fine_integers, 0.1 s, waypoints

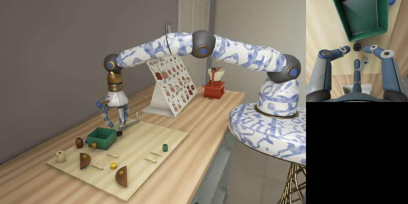R 617 309 63, 0 0 -100, 82 -58 0, 40, tips 0 -28 147, 24 14 146, -24 14 146. Base. Camera 79 968 475, 46 -81 -35, -87 -49 -2
61731,30919,6292,-27889,-14461,13,3968,0,-2765,14651,2421,1426,14633,-2394,1407,14639,0,0,0

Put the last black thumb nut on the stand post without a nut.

61662,30830,6264,-27908,-14417,-55,3888,0,-2664,14649,2424,1438,14627,-2405,1476,14652,-1,17,7
